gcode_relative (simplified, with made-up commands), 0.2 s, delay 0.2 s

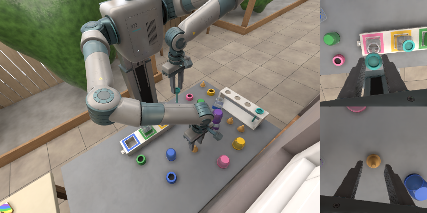R 654 -121 64, 0 0 -100, -4 -100 0, 46. L 426 -40 241, 0 0 -100, 1 -100 0, 36. Base. Camera 838 -400 760, -55 33 -76, 61 79 -10

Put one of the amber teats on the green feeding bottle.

T1 G91 G1 X0.3 Y0.1 Z-7.3
T2 G91 G1 X0.6 Y0.1 Z-34.3 A0.0 B0.0 C0.0 S32.0
